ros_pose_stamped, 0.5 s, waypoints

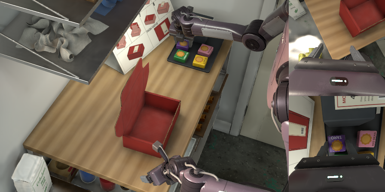R 513 -493 857, -3 -31 -95, -100 4 2, 55. L 413 220 914, 48 -31 -82, -56 -83 -1, 89. Base. Camera 207 915 2135, 22 -62 -76, -94 -33 0
right_pose: {position: {x: 0.5126, y: -0.4930, z: 0.8569}, orientation: {x: 0.686, y: -0.711, z: 0.103, w: 0.121}}
right_gripper: {position: 0.0552}
left_pose: {position: {x: 0.4131, y: 0.2202, z: 0.9141}, orientation: {x: 0.911, y: -0.282, z: 0.289, w: 0.083}}
left_gripper: {position: 0.0893}
base: {forward: 0.0000, left: 0.0000, turn_left: 0.000}

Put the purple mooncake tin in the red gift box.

right_pose: {position: {x: 0.5015, y: -0.4099, z: 0.9358}, orientation: {x: 0.808, y: -0.548, z: 0.199, w: 0.084}}
right_gripper: {position: 0.0493}
left_pose: {position: {x: 0.4117, y: 0.2205, z: 0.9147}, orientation: {x: 0.911, y: -0.282, z: 0.290, w: 0.084}}
